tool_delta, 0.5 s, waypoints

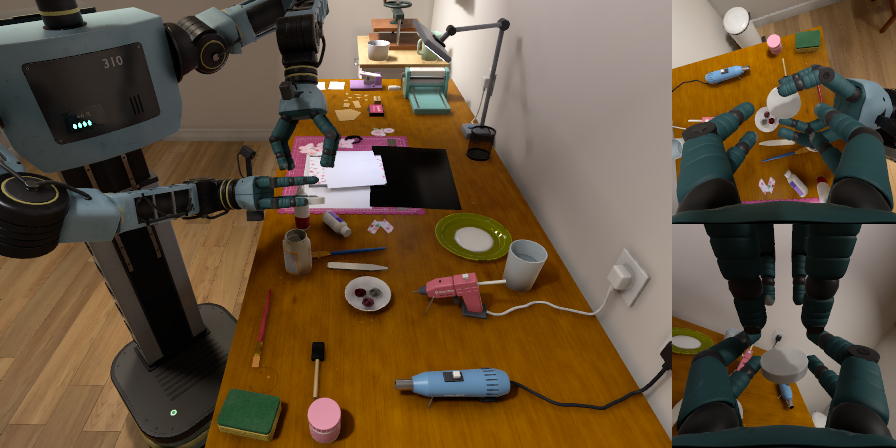R -59 419 639, 97 -17 -19, -25 -49 -83, 47, tips 19 -32 131, 19 31 131, -19 32 131, -19 -32 131. L -57 372 665, 5 85 -52, -97 18 19, 62, tips 18 39 131, 19 -39 131, -19 -39 131, -19 39 131. Camera 711, -1 61 79, 100 1 0

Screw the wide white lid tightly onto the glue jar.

R500501500500500500501t500500500i500500500m500460485r500540485 L500500501500500500501t500500500i500500500m500500500r500500500
